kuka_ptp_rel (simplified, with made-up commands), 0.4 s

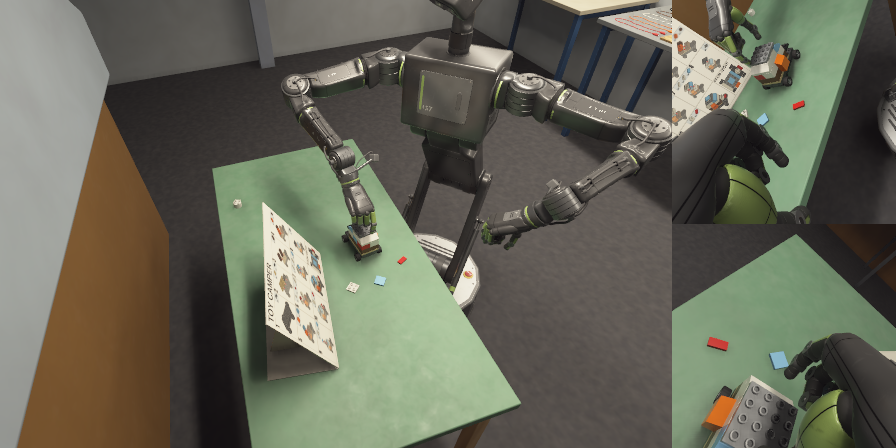R joints 83 46 -109 111 70 -34 15, 423 -86 875, -6 1 -100, 52 86 -2, 45, tips 15 6 122, 15 89 123, 6 43 73, -10 40 64, -22 40 58. L joints 81 81 -95 109 119 -59 -68, 369 302 941, 0 -1 -100, -12 99 -1, 25, tips 16 -19 124, 15 -74 125, 6 -44 74, -10 -40 66, -22 -39 59. Torso joints 456. Base. Camera 1228 384 1773, -58 -42 -69, -55 84 -5

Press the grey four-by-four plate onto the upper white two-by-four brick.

R: PTP_REL {A1 -1.31, A2 -2.06, A3 1.42, A4 0.14, A5 -8.13, A6 -1.38, A7 6.33}
R: GRIP(45.3)
R: SET_thumb({thumb_x -1.0, thumb_y -0.7, thumb_z 0.2})
R: SET_little({little_x -0.2, little_y -1.1, little_z 1.2})
L: PTP_REL {A1 0.02, A2 0.05, A3 0.01, A4 0.13, A5 -0.07, A6 0.03, A7 0.10}
L: GRIP(24.6)
